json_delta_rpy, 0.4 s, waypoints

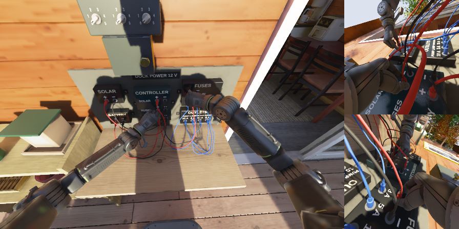R 606 -117 281, 94 0 -34, 0 100 0, 1, tips 10 29 104, 14 47 105, 6 38 53, -8 36 47, -18 35 43. L 604 44 184, 92 -30 -26, 3 71 -70, 0, tips 13 -32 104, 13 -51 106, 6 -38 53, -8 -36 47, -18 -35 43. Base. Camera 131 -6 654, 70 -4 -71, -6 -100 0

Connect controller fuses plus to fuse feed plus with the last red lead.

{"right": {"position": {"x": 8.8, "y": 0.1, "z": 0.6}, "rotation": {"roll": 0.0, "pitch": 0.5, "yaw": 0.0}, "grip": 0.00, "thumb": {"thumb_x": 8.0, "thumb_y": 32.4, "thumb_z": -17.0}, "index": {"index_x": 6.0, "index_y": -29.5, "index_z": -18.0}, "ring": {"ring_x": -0.5, "ring_y": -0.5, "ring_z": 0.4}, "little": {"little_x": 0.3, "little_y": 0.0, "little_z": 0.0}}, "left": {"position": {"x": 9.7, "y": 2.5, "z": 0.8}, "rotation": {"roll": 0.0, "pitch": -0.5, "yaw": -2.3}, "thumb": {"thumb_x": 2.0, "thumb_y": -31.0, "thumb_z": -16.5}, "index": {"index_x": 6.4, "index_y": 32.9, "index_z": -19.4}, "middle": {"middle_x": 0.0, "middle_y": -0.1, "middle_z": 0.0}, "ring": {"ring_x": -0.1, "ring_y": -0.1, "ring_z": -0.3}, "little": {"little_x": 0.4, "little_y": 0.7, "little_z": 0.2}}, "base": {"forward": -0.1, "left": 0.0, "turn_left": 0.0}}
